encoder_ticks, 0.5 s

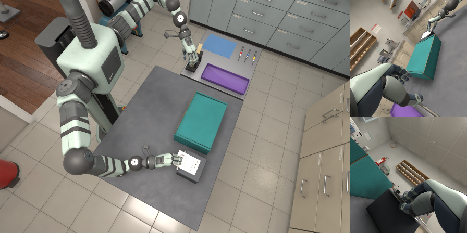R joints 105 56 11 102 -68 16 -92, 564 -287 83, 74 30 -60, 56 21 80, 4, tips 12 28 105, 18 45 106, 3 44 106, -10 43 103. L joints 124 72 80 124 56 -9 -70, 457 205 213, 13 -12 -98, -73 66 -18, 47, tips 13 -10 105, 18 -69 105, 3 -70 105, -11 -70 102. Torso joints 714. Base. Camera 562 -491 929, -9 44 -89, 95 30 5
3246,2680,2170,3204,1275,2235,1006,4,12,28,105,18,45,106,3,44,106,-10,43,103,3455,2865,2958,3461,2680,1949,1248,47,13,-10,105,18,-69,105,3,-70,105,-11,-70,102,714,0,0,2048

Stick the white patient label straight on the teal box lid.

3245,2679,2170,3202,1275,2236,1007,0,14,41,100,17,36,101,4,38,103,-10,36,101,3455,2865,2958,3461,2680,1949,1248,47,13,-10,105,18,-69,105,3,-70,105,-11,-70,102,714,0,0,2048
